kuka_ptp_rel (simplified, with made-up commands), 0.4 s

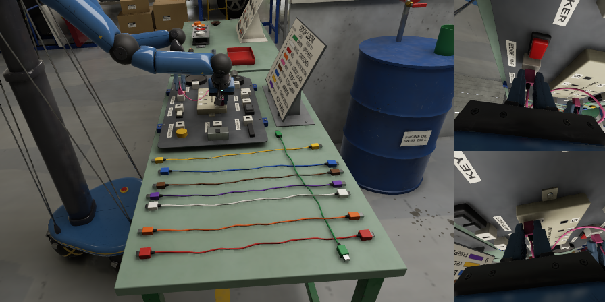R joints 12 35 50 33 -88 -96, 635 -207 76, 7 53 -84, -99 13 1, 18. L joints -16 12 85 34 -91 -79, 480 -31 77, -7 -57 -82, 99 -13 0, 18. Torso joints 801. Base. Camera 464 -1370 634, 13 82 -56, 98 -18 -4

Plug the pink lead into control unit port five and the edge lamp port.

R: PTP_REL {A1 0.17, A2 0.17, A3 -0.46, A4 0.30, A5 0.01, A6 -0.35}
R: GRIP(32.0)
L: PTP_REL {A1 -0.04, A2 -0.01, A3 0.02, A4 -0.11, A5 0.11, A6 0.04}
L: GRIP(32.0)
